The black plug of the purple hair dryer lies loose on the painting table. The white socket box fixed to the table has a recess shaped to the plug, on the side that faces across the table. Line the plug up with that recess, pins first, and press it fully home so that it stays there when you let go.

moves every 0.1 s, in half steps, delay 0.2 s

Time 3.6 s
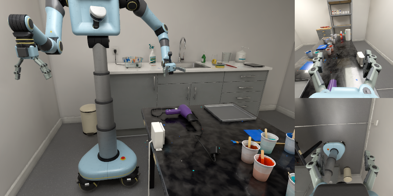C520 R371547438500600501401500485104e360515513 L542553518512507401401511489104e526490627

hold
E503490
E511465
E522431
E531401
E536386
E534392
E526417
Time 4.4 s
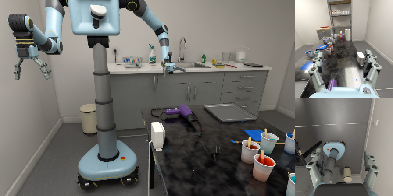C520 R371547438500600501401500485104e360515513 L542553518512507401401511489104e526490627

hold
hold
hold
hold
hold
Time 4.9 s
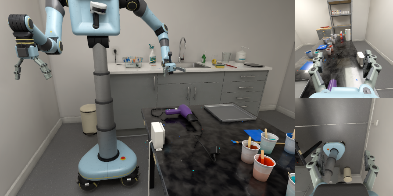C520 R371547438500600501401500485104e360515513 L542553518512507401401511489104e526490627

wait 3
L503502494501500499500
L509506486503500494500
L515510475504498490500
L522514465507496487500
L529516455510496485500
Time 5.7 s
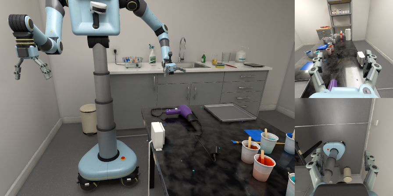C520 R371547438500600501401500485104e360515513 L544554516512508401402514489104e526492626

L538518444512496480500
L544520433515496478500
L549520425516494476500
L554516418519494476500
L558514411522492474500
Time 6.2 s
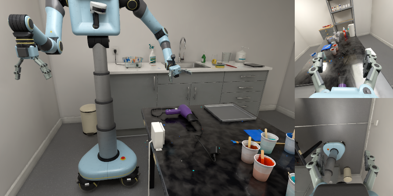C520 R371547438500600501401500485104e360515513 L554559500518516403406533488104e526500616

L561510405525492474500
L563504401524494476500
L563496398526494478500
L560490398527496479500
L553484396530498482500
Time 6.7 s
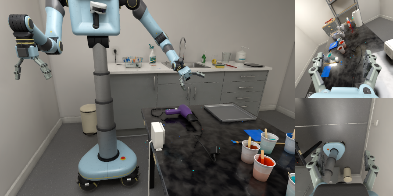C520 R371547438499600501401500485104e360515513 L570560476529529409417555491104e527509595

L549474398530500485500
L541466399530502488500
L533456404530504491500
L523448411527508493500
L511440417526510495500
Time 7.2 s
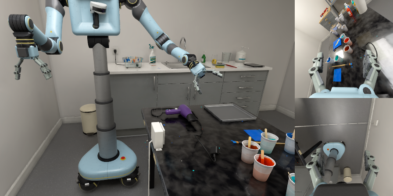C520 R371547438499600501401500485104e360515513 L582553451533547418425565507104e527509567

L501436424523514498500
L494430431523516500500
L488430439520518500500
L483428447517518500500
L481430457516518502500
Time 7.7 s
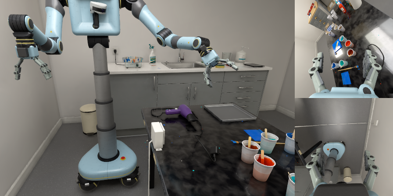C520 R371547438499600501401500485104e360515513 L583537432524563426428563530104e527499542

L479432464513518502500
L479438470510516502500
L479448476508514503500
L482454481507512502500
L486466488504510501500
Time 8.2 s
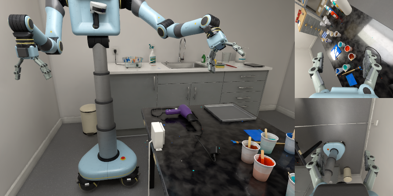C520 R371547438499600501401500485104e360515513 L579522423514570430433558545104e527487529

L492478494503506500500
L496488499
hold
hold
hold
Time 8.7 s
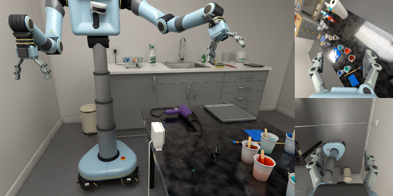C520 R371547438500600501401500485104e360515513 L576516421509573432435556551104e527484526

R499500501 L500502500
R499504501e500506500 L500506500e501504499
R499512501e500514500 L500512500e501512499
R500520500e500522500 L499518501e501520499
R500526500e500528500 L499526501e500526500
R501532501e500534500 L499532501e500534500
